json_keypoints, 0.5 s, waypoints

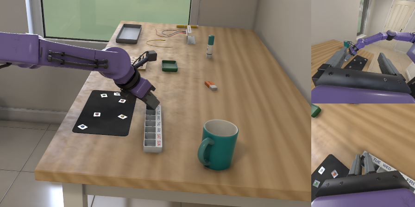R 728 75 34, 54 42 -73, 62 -79 0, 14. L 516 326 301, 27 -96 -7, -96 -26 -2, 94. Camera 641 -847 499, 9 89 -45, 100 -8 6
{"right": {"points": [663.6, 24.4, 121.8, 717.3, 88.4, 33.9, 738.4, 61.4, 33.8]}, "left": {"points": [484.1, 440.9, 308.9, 461.1, 310.4, 299.3, 571.0, 340.6, 301.8]}}

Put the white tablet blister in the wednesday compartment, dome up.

{"right": {"points": [645.4, 45.6, 138.6, 697.0, 112.4, 50.8, 722.5, 80.0, 50.8]}, "left": {"points": [484.0, 440.9, 309.0, 461.0, 310.5, 299.4, 570.9, 340.7, 301.9]}}
